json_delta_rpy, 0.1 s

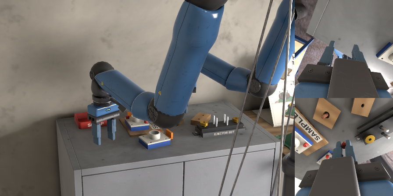R 506 -177 989, 0 0 -100, -73 -68 1, 13. L 529 172 972, 0 0 -100, 0 -100 0, 49. Base. Camera -636 1055 1639, 69 -64 -34, -68 -74 0

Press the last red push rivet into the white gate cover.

{"right": {"position": {"x": -3.4, "y": 24.3, "z": -0.2}, "grip": 0.00}}
